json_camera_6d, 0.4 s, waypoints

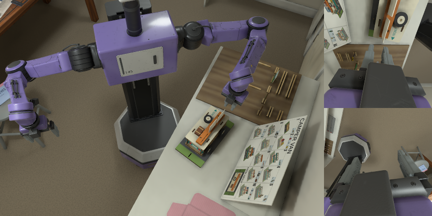R -487 115 1176, 3 49 87, -97 22 -10, 94. L 299 -13 1246, 1 49 87, -80 -52 30, 22. Base. Camera 1298, -3 -49 -87
{"right": {"position": [-0.487, 0.115, 1.176], "rotation": [0.240, 0.841, -0.484, -0.970, 0.222, -0.095], "gripper": 0.094}, "left": {"position": [0.299, -0.013, 1.246], "rotation": [-0.606, 0.698, -0.383, -0.796, -0.525, 0.303], "gripper": 0.022}, "base": [0.000, 0.000, 0.000]}

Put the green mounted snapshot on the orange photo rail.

{"right": {"position": [-0.488, 0.115, 1.176], "rotation": [0.240, 0.841, -0.484, -0.970, 0.222, -0.095], "gripper": 0.094}, "left": {"position": [0.420, -0.099, 1.329], "rotation": [-0.551, 0.730, -0.404, -0.834, -0.497, 0.240], "gripper": 0.022}, "base": [0.000, 0.000, 0.000]}
